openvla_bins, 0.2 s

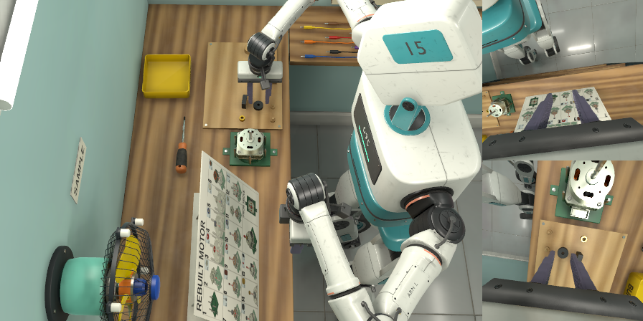R 56 -193 1829, 0 46 89, -100 0 1, 40. L 127 179 1366, 0 46 89, -2 89 -46, 51. Base. Camera 1578, -1 -46 -89

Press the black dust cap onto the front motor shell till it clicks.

128 128 129 128 128 128 80 128 128 128 128 128 128 101 128 128 128
